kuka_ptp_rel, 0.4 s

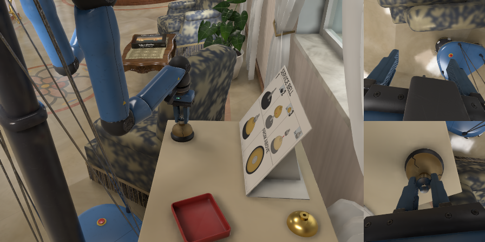R joints -12 -6 112 0 -107 -18, 390 -151 79, 0 0 -100, -50 87 0, 27. L joints 42 10 104 0 -115 -42, 383 485 134, 0 0 -100, 0 -100 0, 94. Torso joints 745. Base. Camera -293 -934 738, 55 63 -54, 74 -67 -4

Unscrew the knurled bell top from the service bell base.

R: PTP_REL {A1 -0.39, A2 -0.17, A3 0.21, A4 -0.38, A5 0.18, A6 -47.81}
R: GRIP(0.0)
